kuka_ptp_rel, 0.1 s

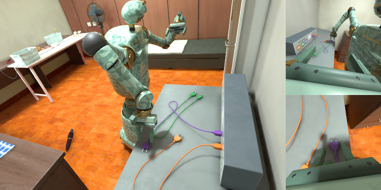R joints 13 130 -53 128 82 -47 145, 252 -581 858, -4 -38 -93, -100 9 1, 50. L joints 46 44 -6 128 -80 89 -58, 367 129 1120, -14 -97 -19, -99 15 0, 110. Torso joints 240. Base. Camera 456 -1057 1465, -28 77 -57, 96 21 -18

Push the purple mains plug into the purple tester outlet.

R: PTP_REL {A1 -0.13, A2 -0.23, A3 0.01, A4 -0.03, A5 -0.13, A6 -0.17, A7 0.65}
